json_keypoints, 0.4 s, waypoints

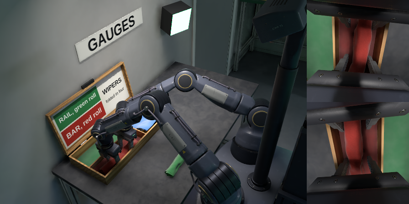R 591 85 28, 0 12 -99, 100 -1 0, 54. L 592 178 30, 0 -12 -99, -100 1 0, 55. Base. Camera -132 771 1068, 48 -62 -62, -82 -57 -7
{"right": {"points": [590.7, 70.6, 147.5, 553.4, 85.1, 28.5, 627.6, 84.5, 28.3]}, "left": {"points": [592.2, 192.8, 148.8, 554.8, 178.6, 29.7, 629.3, 178.2, 29.7]}, "base": [0.0, 0.0, 0.000]}

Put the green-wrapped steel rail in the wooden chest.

{"right": {"points": [588.0, 70.4, 215.3, 550.9, 85.0, 96.2, 625.1, 84.3, 96.1]}, "left": {"points": [589.6, 192.8, 216.2, 552.2, 178.6, 97.1, 626.7, 178.0, 97.1]}}
